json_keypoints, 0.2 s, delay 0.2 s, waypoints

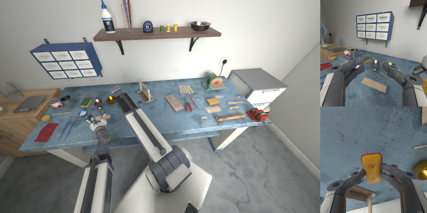R 627 -388 70, 19 -26 -95, 90 42 7, 32, tips 0 -25 145, 12 24 147, -12 24 146. L 632 -153 182, 95 -30 -4, -30 -95 1, 40, tips 0 29 145, 12 -28 147, -12 -28 147. Camera 10 -63 750, 41 -53 -74, -79 -61 0
{"right": {"points": [603.4, -357.0, 184.1, 603.3, -398.7, 68.6, 650.1, -376.7, 72.2], "thumb": [0.0, -25.1, 145.1], "index": [11.5, 23.7, 146.7], "middle": [-11.5, 23.8, 146.2]}, "left": {"points": [518.1, -116.5, 187.8, 623.3, -181.3, 182.8, 641.4, -124.4, 182.1], "thumb": [0.0, 29.1, 145.4], "index": [11.5, -27.8, 146.5], "middle": [-11.5, -27.7, 146.5]}}

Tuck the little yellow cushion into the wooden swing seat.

{"right": {"points": [599.9, -382.1, 214.0, 600.5, -423.6, 98.6, 645.9, -402.2, 102.1], "thumb": [0.0, -24.4, 144.6], "index": [11.5, 22.4, 147.0], "middle": [-11.5, 23.9, 145.8]}, "left": {"points": [518.1, -116.4, 187.9, 623.3, -181.2, 182.8, 641.3, -124.3, 182.2], "thumb": [0.0, 29.2, 145.4], "index": [11.5, -27.6, 146.4], "middle": [-11.5, -27.8, 146.5]}}
